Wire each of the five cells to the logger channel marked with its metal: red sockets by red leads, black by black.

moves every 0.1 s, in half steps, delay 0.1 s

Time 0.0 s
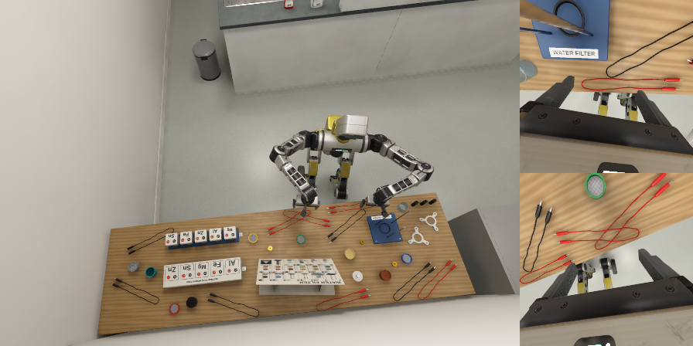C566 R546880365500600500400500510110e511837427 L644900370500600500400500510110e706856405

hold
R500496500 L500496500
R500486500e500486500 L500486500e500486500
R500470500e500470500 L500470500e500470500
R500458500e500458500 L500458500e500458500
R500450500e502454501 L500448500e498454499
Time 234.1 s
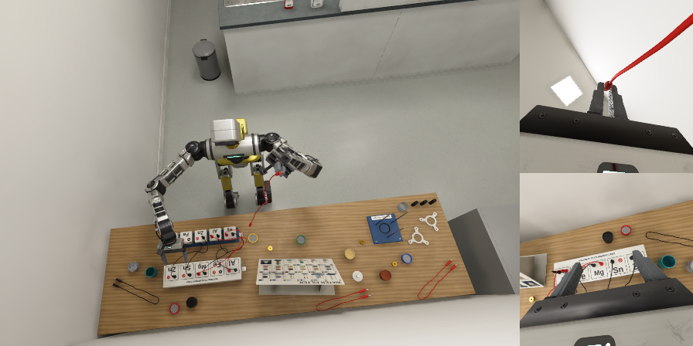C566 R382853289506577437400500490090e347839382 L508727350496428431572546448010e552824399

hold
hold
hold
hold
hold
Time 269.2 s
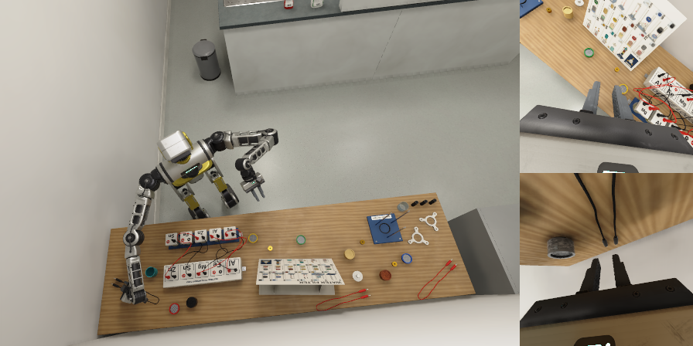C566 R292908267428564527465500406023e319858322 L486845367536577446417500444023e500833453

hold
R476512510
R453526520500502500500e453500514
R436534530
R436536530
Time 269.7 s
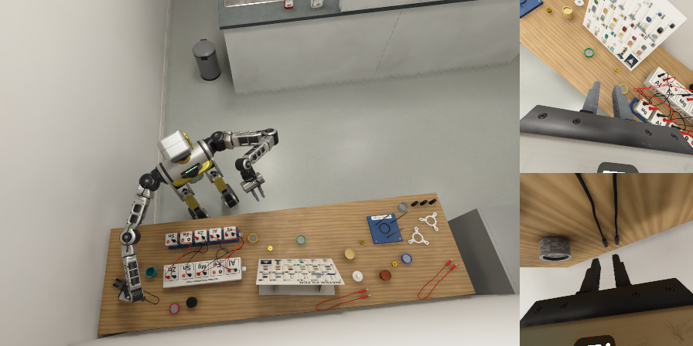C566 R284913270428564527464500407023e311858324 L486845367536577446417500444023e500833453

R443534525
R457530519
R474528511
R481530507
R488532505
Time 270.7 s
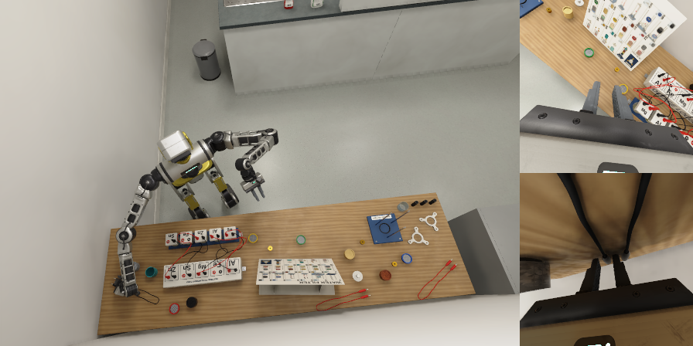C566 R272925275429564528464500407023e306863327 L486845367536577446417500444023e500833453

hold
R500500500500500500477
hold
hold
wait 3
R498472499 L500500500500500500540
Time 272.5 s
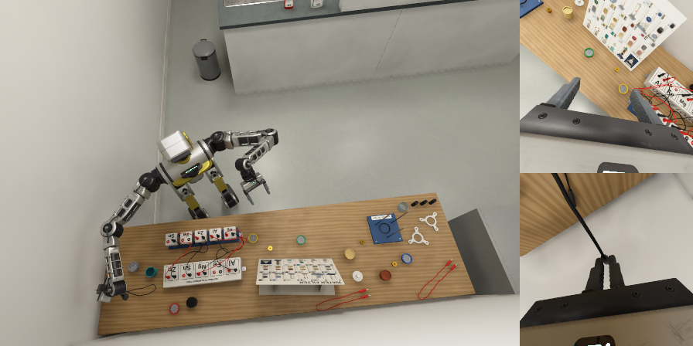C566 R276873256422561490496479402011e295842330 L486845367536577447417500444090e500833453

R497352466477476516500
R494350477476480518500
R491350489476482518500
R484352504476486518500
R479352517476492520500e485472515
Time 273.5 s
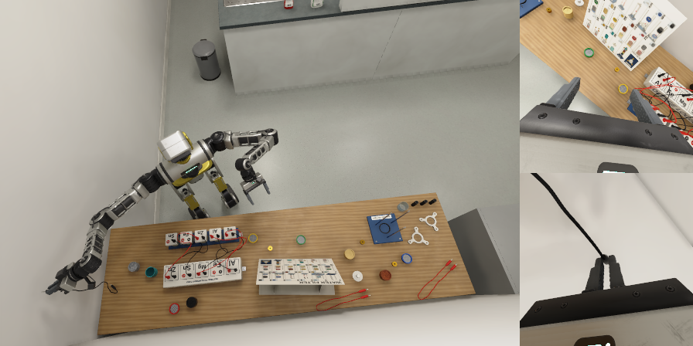C566 R267796260413521454529447420011e289829337 L486845367536577447417500444090e500833453

R497366563477502523500
R535370552476496525500e510468503
R570380539476488525500e517464499
R604400521479482523500e527466493
R625418506481478522500
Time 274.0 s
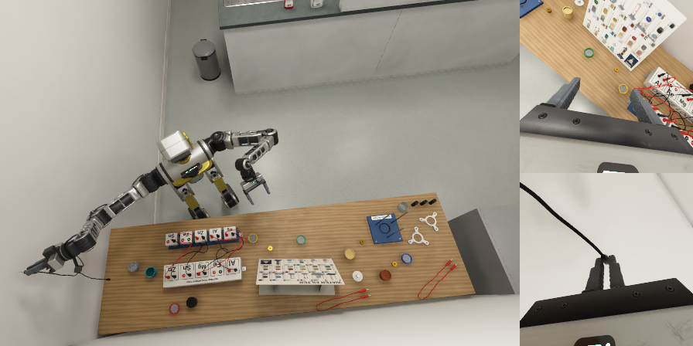C566 R274763274414493449544439434011e292821337 L486845367536577446417500444090e500833453

R636430503483476522500
R639438508484476520500
R638442518482474520500
R639446525482474520500e542470491
R639450531484476520500e541468495
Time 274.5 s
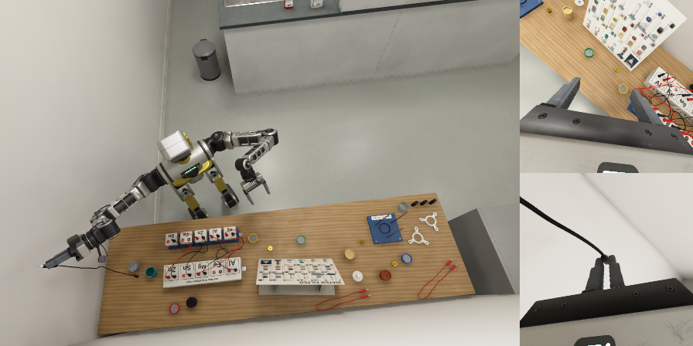C566 R310745277431468435568441456011e303813333 L486845367536577447417500444090e500833453

R639454539484476520500e545468496
R638458547482474520500e547472497
R636462555482474520500e548474499
R634466563482476520500e548474501
R632470571480476519500e549474502
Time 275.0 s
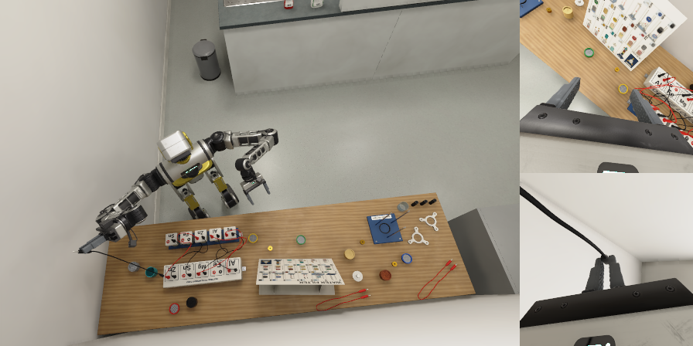C566 R347734289455447428585451483011e316805332 L486845367536577447417500444090e500833453

R628476578481474517500e549474503
R624480583481474517500e550474508
R621484586481476517500e551476510
R615486585482478518500e551478512
R593488568485480515500e543482510
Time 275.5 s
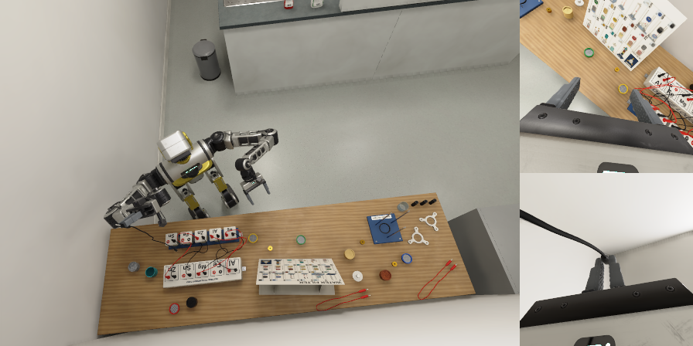C566 R381728310481429432593465510011e330799334 L486845367536577447417500444090e500833453

R565492550489486509500e531486509
R532496526495492505500
hold
R500500500
hold
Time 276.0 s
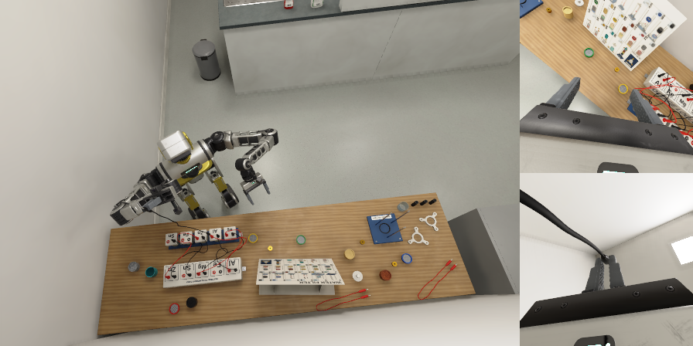C566 R393727319491424435594472521011e334797336 L486845367536577446417500444090e500833453

hold
hold
hold
hold
hold
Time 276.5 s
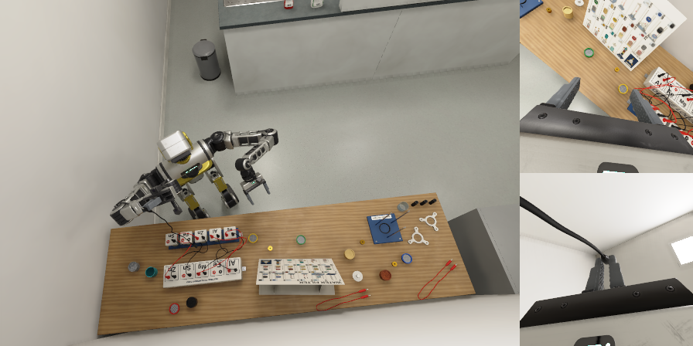C566 R393727319491424435594472521011e334797336 L486845367536577446417500444090e500833453

L492502492500504500500
L476508475502514499500
L454516456505526497500
L432524439507536498500
L409530426507544498500
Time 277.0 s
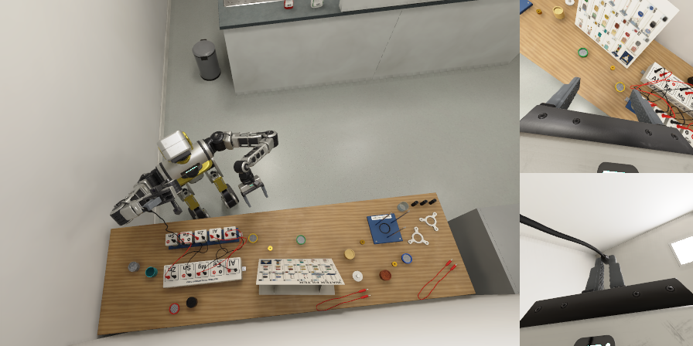C566 R393727319491424435594472521011e334797336 L479847360529577444410502456090e499833444

L387534420504552499500e483522412
L368538421504558499500e477530406
L354540428502562501500e468532406
L348538436499562502500e460534408
L346534448497558503500e456538415
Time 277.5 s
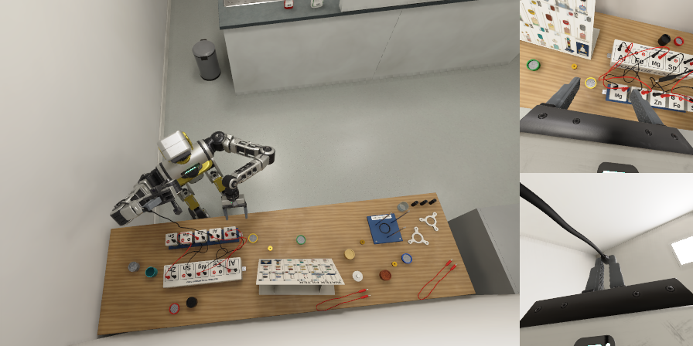C566 R393727319491424435594472521011e334797336 L446857341500580440400504505090e492840420

L353530462496554505500e453532424
L365522476496548505500e453530437
L387516487496538505500e456528448
L415510493496528505500
L449506498496518505500
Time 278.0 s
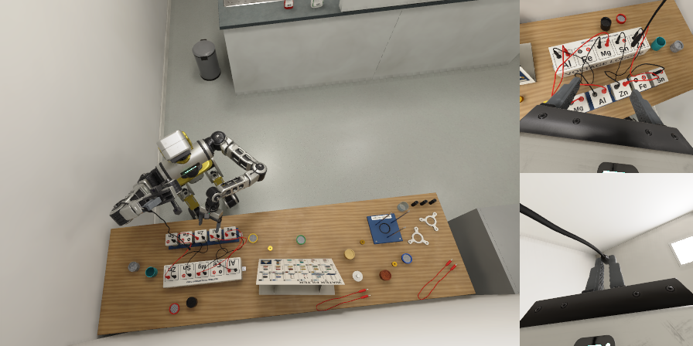C566 R393727319491424435594472521011e334796335 L411863333472578444411501546090e480848404

L477502500
hold
L500500500500500500500
hold
hold
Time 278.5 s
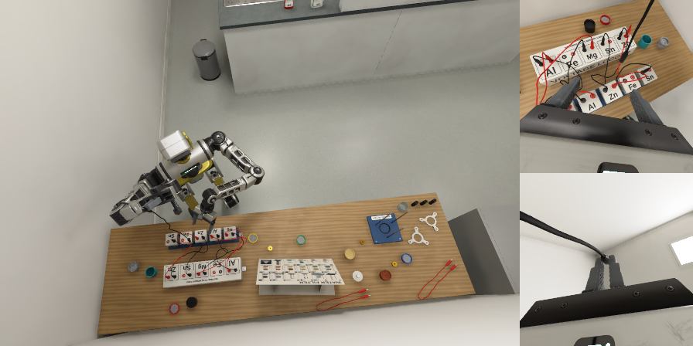C566 R393727319491424435594472521011e334796335 L406864333467577445414500551090e479848403

hold
hold
hold
hold
hold
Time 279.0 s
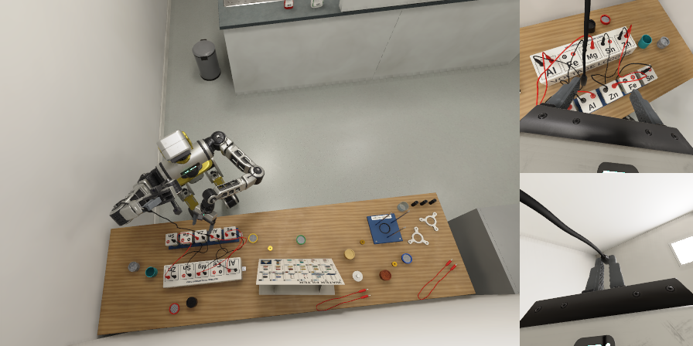C566 R393727319491424435594472521011e334796335 L407864333467577445414500551090e479848403

hold
hold
hold
hold
hold
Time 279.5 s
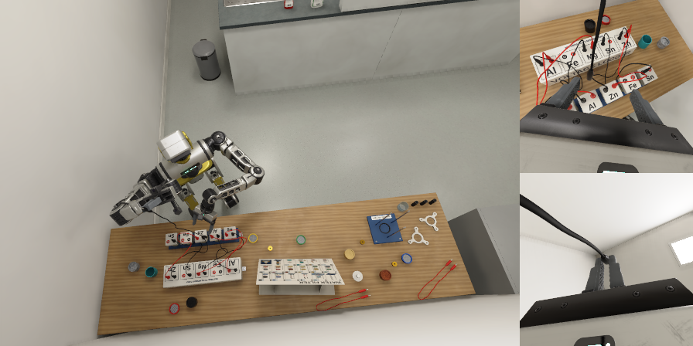C566 R393727319491424435594472521011e334796335 L407864333467577445414500551090e479848403

hold
hold
hold
hold
hold
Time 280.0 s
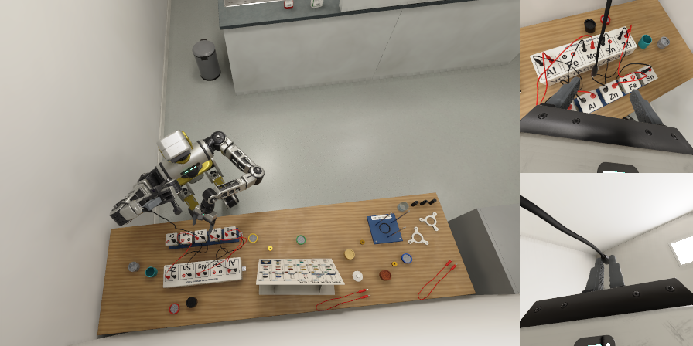C566 R393727319491424435594472521011e334796335 L407864333467577445414500551090e479848403

hold
hold
hold
hold
hold
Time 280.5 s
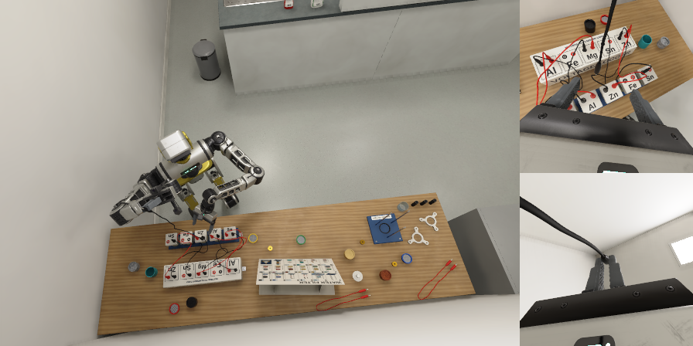C566 R393727319491424435594472521011e334796335 L407864333467577445414500551090e479848403

hold
hold
hold
hold
hold
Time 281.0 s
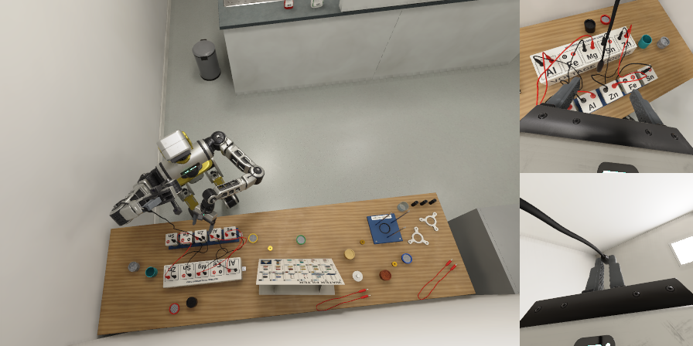C566 R393727319491424435594472521011e334796335 L407864333467577445414500551090e479848403

hold
hold
hold
hold
hold
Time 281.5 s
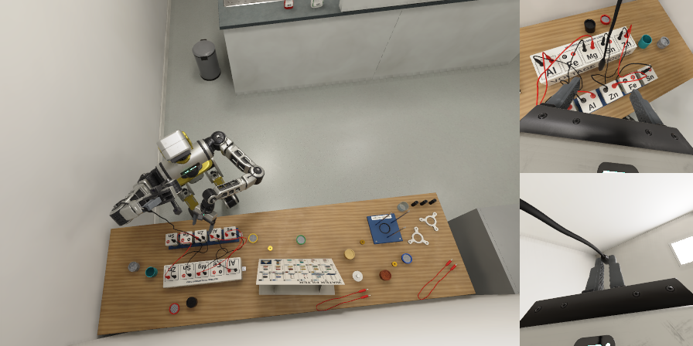C566 R393727319491424435594472521011e334796335 L407864333467577445414500551090e479848403

hold
hold
hold
hold
hold
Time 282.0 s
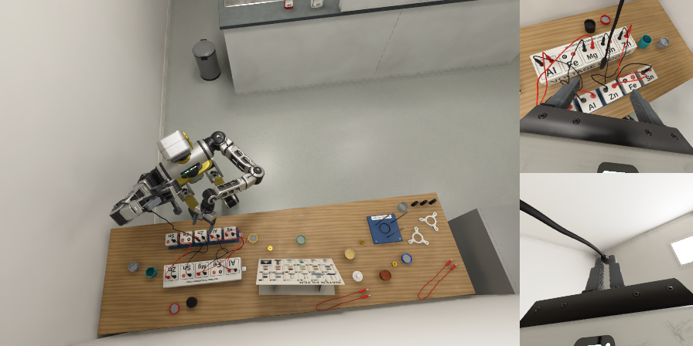C566 R393727319491424435594472521011e334796335 L407864333467577445414500551090e479848403

hold
hold
hold
hold
hold
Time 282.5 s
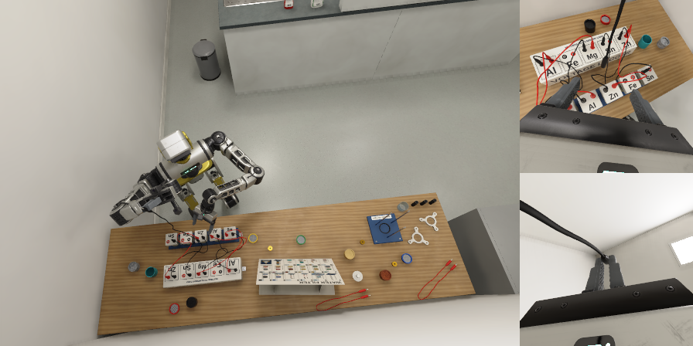C566 R393727319491424435594472521011e334796335 L407864333467577445414500551090e479848403

hold
hold
hold
hold
hold
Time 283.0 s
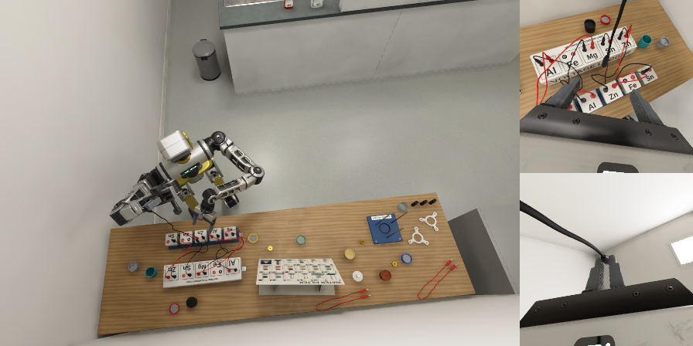C566 R393727319491424435594472521011e334796335 L407864333467577445414500551090e479848403

hold
hold
hold
L495514482499500498470
L489528466499500496460
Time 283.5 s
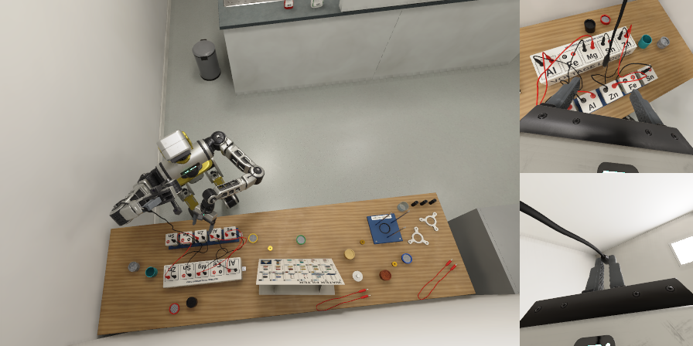C566 R393727319491424435594472521011e334796335 L406865332468577444414501551090e478849402

L485532456499500496460
L483526456499500498480
L482516460
L482510462
L483506464
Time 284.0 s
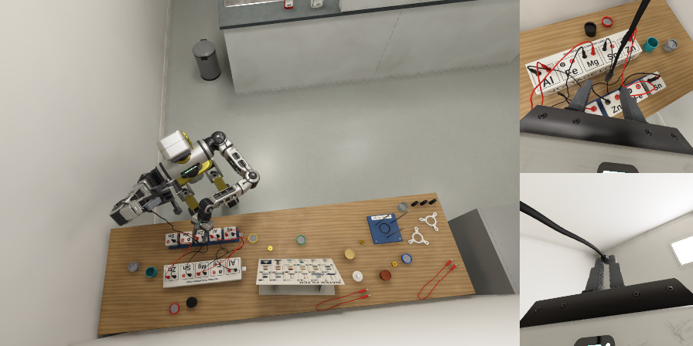C566 R393727319491424435594472521011e334796335 L402871321469577444414502551050e471850396

L484504468
L488502482
L495500495
hold
hold
hold
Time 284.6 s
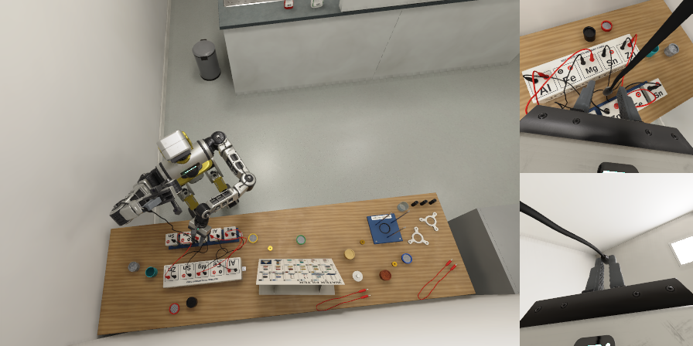C566 R393727319491424435594472521011e334796335 L399871317469577444414503551040e467850394

L499500498
L495500496501500498460
hold
hold
hold
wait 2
